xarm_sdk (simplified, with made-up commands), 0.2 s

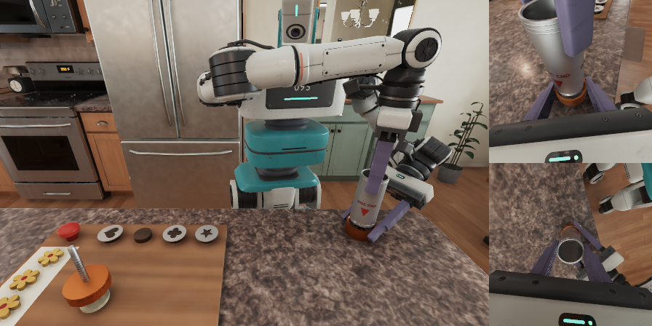R 402 80 148, 0 0 -100, -78 63 0, 54. L 403 77 21, 23 -76 -60, -96 -29 0, 65. Base. Camera 783 -273 411, -88 15 -45, 17 99 0
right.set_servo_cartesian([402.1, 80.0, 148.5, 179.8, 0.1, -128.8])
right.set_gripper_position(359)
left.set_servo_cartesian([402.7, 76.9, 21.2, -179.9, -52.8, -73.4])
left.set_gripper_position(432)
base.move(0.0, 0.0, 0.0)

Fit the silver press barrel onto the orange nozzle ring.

right.set_servo_cartesian([402.2, 80.7, 143.5, 179.8, 0.0, -128.8])
right.set_gripper_position(293)
left.set_servo_cartesian([402.9, 76.8, 21.0, -180.0, -52.8, -73.3])
left.set_gripper_position(366)
